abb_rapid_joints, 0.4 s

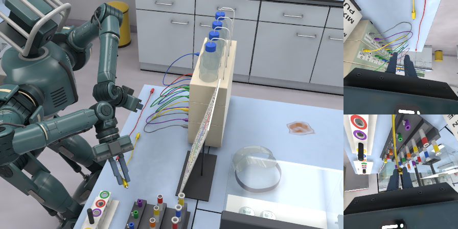R joints 133 54 -127 125 -112 94 -66, 460 -337 176, 47 -54 -70, 76 65 2, 12. L joints 133 -16 -117 85 -62 103 -31, 397 0 187, 25 66 -71, -94 35 0, 19. Torso joints 282. Base. Camera 771 -1043 1048, -18 75 -64, 97 23 0
T_ROB_R: MoveAbsJ [133.2,54.3,-126.6,124.6,-112.4,94.3,-66.4], vmax, fine, tool0;
T_ROB_R: g_MoveTo 11.8;
T_ROB_L: MoveAbsJ [133.2,-15.6,-117.5,84.8,-62.4,102.8,-31.0], vmax, fine, tool0;
T_ROB_L: g_MoveTo 19.2;
Set_torso [281.7];
Set_base [0.0,0.0,0.0];

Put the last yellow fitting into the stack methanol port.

T_ROB_R: MoveAbsJ [133.3,54.2,-126.7,124.7,-112.2,94.3,-66.3], vmax, fine, tool0;
T_ROB_R: g_MoveTo 0.0;
T_ROB_L: MoveAbsJ [123.5,-19.0,-123.0,77.3,-57.5,104.6,-18.4], vmax, fine, tool0;
